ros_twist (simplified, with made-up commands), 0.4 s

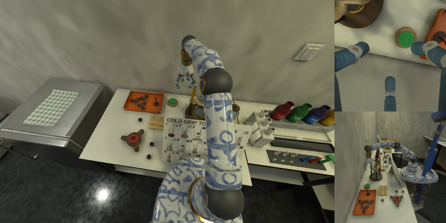R 645 143 235, 0 0 -100, 29 96 0, 68, tips 0 -42 147, 36 21 147, -37 21 147. Base. Head 8 53. Camera 13 161 775, 59 8 -80, 14 -99 0

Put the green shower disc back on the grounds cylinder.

twist: {linear: {x: 0.044, y: 0.093, z: -0.202}, angular: {x: 0.00, y: 0.00, z: 0.00}}
gripper: {position: 0.068}
thumb: {thumb_x: 0.000, thumb_y: 0.000, thumb_z: 0.000}
index: {index_x: 0.000, index_y: 0.000, index_z: 0.000}
middle: {middle_x: 0.000, middle_y: 0.000, middle_z: 0.000}
cmd_vel: {linear: {x: 0.000, y: 0.000}, angular: {z: 0.000}}
head: {pan: 0.00, tilt: 0.00}
